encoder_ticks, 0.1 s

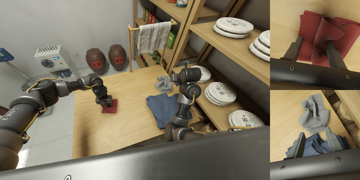R joints 17 -4 22 122 -19 -102 3, 540 -356 1021, 56 -12 -82, -17 -99 3, 45. L joints 67 17 -101 74 -68 -16 142, 514 158 820, -1 0 -100, -8 -100 0, 56. Torso joints 860. Base. Head -9 54. Camera 122 -11 1545, 58 -9 -81, -15 -99 0
2238,1997,2295,3437,1834,890,2087,45,2815,2244,902,2895,1279,1866,3661,56,860,0,0,2048,1951,2667

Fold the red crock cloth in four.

2238,1998,2295,3437,1834,889,2087,45,2816,2275,903,2905,1284,1869,3639,56,860,0,0,2048,1950,2666
